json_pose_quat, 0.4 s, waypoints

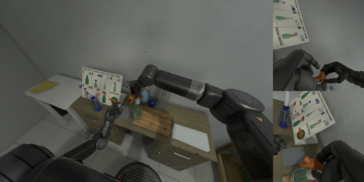R 456 158 267, -9 0 -100, 70 71 -6, 17, tips 16 31 124, 19 64 125, 4 62 125, -13 59 121, -28 60 109. L 363 221 242, 53 -68 51, -77 -64 -4, 23, tips 15 -20 124, 15 -74 125, 6 -44 74, -10 -40 66, -21 -40 59. Base. Head 17 43. Camera 76 27 690, 69 22 -69, 30 -95 0
{"right": {"position": [0.456, 0.158, 0.267], "rotation": [0.039, -0.378, -0.925, 0.018], "gripper": 0.017, "thumb": [0.016, 0.031, 0.124], "index": [0.019, 0.064, 0.125], "middle": [0.004, 0.062, 0.125], "ring": [-0.013, 0.059, 0.121], "little": [-0.028, 0.060, 0.109]}, "left": {"position": [0.363, 0.221, 0.242], "rotation": [0.360, 0.439, -0.228, 0.791], "gripper": 0.023, "thumb": [0.015, -0.020, 0.124], "index": [0.015, -0.074, 0.125], "middle": [0.006, -0.044, 0.074], "ring": [-0.010, -0.040, 0.066], "little": [-0.021, -0.040, 0.059]}, "base": [0.000, 0.000, 0.000], "head": [0.302, 0.749]}

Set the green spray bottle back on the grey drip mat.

{"right": {"position": [0.464, 0.243, 0.261], "rotation": [0.040, -0.364, -0.930, 0.014], "gripper": 0.002, "thumb": [0.018, 0.067, 0.107], "index": [0.020, 0.044, 0.118], "middle": [0.004, 0.052, 0.120], "ring": [-0.012, 0.055, 0.120]}, "left": {"position": [0.341, 0.258, 0.246], "rotation": [0.362, 0.437, -0.225, 0.792], "middle": [0.006, -0.043, 0.074], "little": [-0.021, -0.039, 0.060]}}
